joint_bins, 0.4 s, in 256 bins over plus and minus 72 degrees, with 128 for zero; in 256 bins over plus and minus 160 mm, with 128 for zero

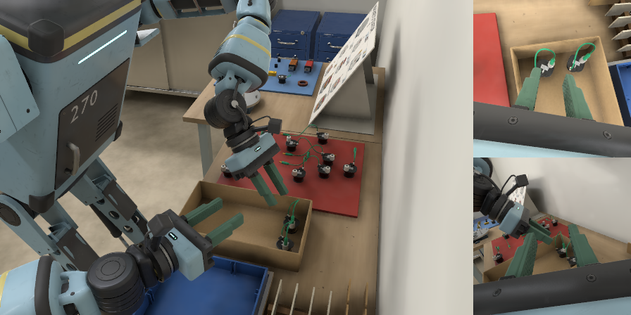R joints 26 58 -22 118 140 -25 94, 461 -191 182, 50 87 0, 87 -50 0, 43. L joints 123 9 -123 107 44 -54 101, 514 -29 96, 59 -23 -77, -37 -93 0, 31. Torso joints 442. Base. Camera 644 -654 667, -26 76 -60, 95 30 -4

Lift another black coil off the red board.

127 127 128 127 128 127 127 100 146 140 120 142 166 151 71 95 130 128 128 128
